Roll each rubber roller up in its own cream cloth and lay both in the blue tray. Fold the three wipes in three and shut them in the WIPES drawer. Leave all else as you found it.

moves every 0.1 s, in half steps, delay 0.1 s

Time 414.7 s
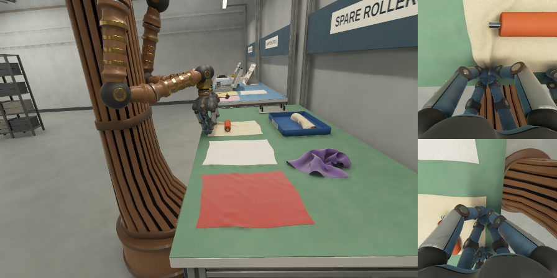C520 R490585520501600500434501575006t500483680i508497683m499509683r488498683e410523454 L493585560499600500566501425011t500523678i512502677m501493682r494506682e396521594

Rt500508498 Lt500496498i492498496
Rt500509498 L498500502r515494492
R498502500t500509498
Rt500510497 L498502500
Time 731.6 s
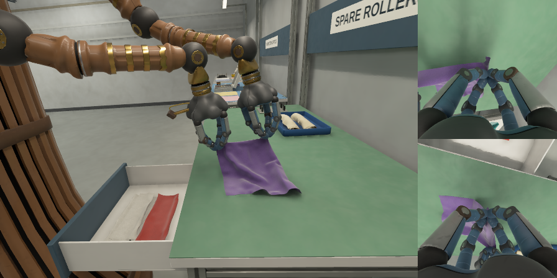C520 R501567419517598509554483582002t500490676i510500676m501512676r488498677e395481371 L546563429525597494554491583005t500513679i511499678m499488678r490501677e439462480

R488530545 L486536547
R488528545502500500500 L486532549502500500500
R488524545 L486528549504500498500
R488520547504500500500 L487526551
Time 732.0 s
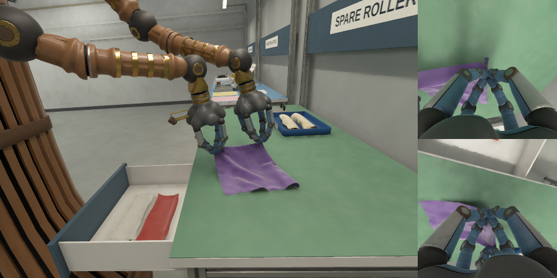C520 R499574429516598511554483582002t500490676i510500676m501512676r488498677e398479375 L543571440525597495554490584005t500513679i511499678m499488678r490501677e436464483

R486518549 L486522549
R488512549502500502500 L486518549502500500500
R490510547 L486514547504500500500
R488508543502500500500 L488512545
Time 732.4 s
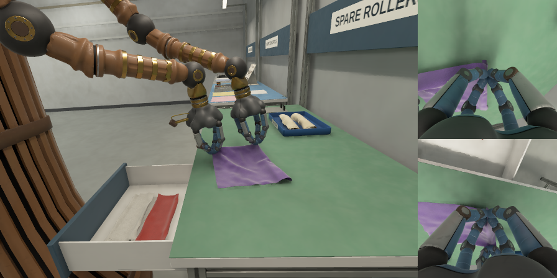C520 R497579440515598512554482582002t500490676i510500676m501512676r488498677e401476380 L541577451526597497554489584005t500513679i511499678m499488678r490501677e433466487

R488506539 L490508541
R490502533502498500500 L490506535502500500500
R491500528 L489504529e503496512
R493502524502500502500 L491502524502498500500
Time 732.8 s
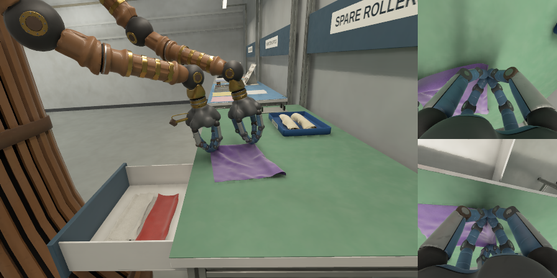C520 R495581449515598513554481582002t500490676i510500676m501512676r488498677e404473385 L539579461526597498554487583005t500513679i511499678m499488678r490501677e430467490

R495500520 L495500520502498500500
R495498510502500500500 L495500510502500500500
hold
hold
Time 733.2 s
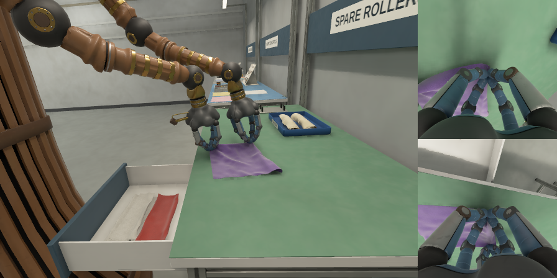C520 R494581454514598513554481582002t500490676i510500676m501512676r488498677e406471388 L538580466526597499553486584005t500513679i511499678m499488678r490501677e429467492

hold
hold
hold
R500498496
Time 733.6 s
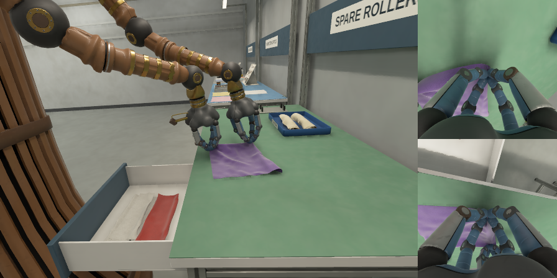C520 R494581454514598514554481582002t500490676i510500676m501512676r488498677e405472388 L538580465526597499553486583005t500513679i511499678m499488678r490501677e429467492

hold
hold
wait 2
R498496498e504502506 L498496498
Re500512504 Le502510504
